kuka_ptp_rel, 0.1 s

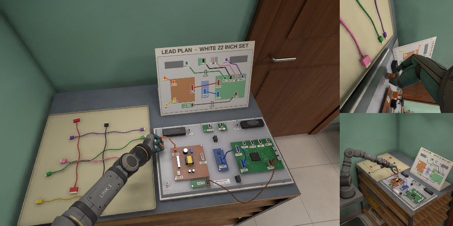R joints -55 37 -69 108 -20 8 19, 567 -122 893, 10 -62 -77, 98 -6 17, 4, tips 12 28 104, 13 53 105, 6 38 53. Torso joints 425. Base. Camera 208 -112 1601, 58 -7 -81, -12 -99 0

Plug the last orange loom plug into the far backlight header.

GRIP(12.6)
SET_thumb({thumb_x 0.0, thumb_y -1.4, thumb_z 0.0})
SET_middle({middle_x 0.0, middle_y 0.0, middle_z 2.0})
